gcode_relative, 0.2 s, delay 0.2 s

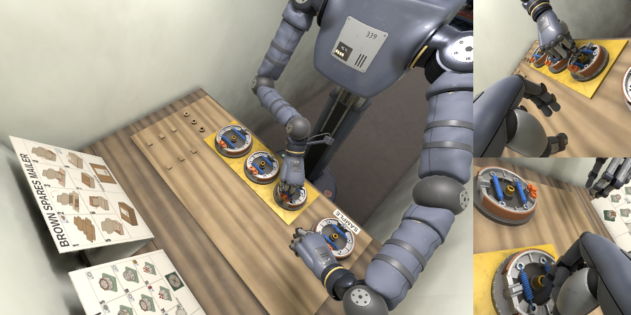R 408 119 75, 4 5 -100, 71 70 6, 0, tips 21 43 80, 18 45 123, 6 43 74, -10 40 67, -23 39 60. L 563 272 145, 2 -24 -97, 44 87 -21, 31, tips 15 -24 124, 24 -70 125, 7 -70 126, -10 -40 66, -22 -39 60. Base. Camera 806 239 800, -39 -40 -83, -75 66 3

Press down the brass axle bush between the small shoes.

T1 G91 G1 X0.1 Y-0.3 Z-0.7
T1 M100 (index) 0.8 -1.9 -0.5
T2 G91 G1 X0.0 Y0.0 Z0.0 A0.0 B0.0 C0.0 S31.2
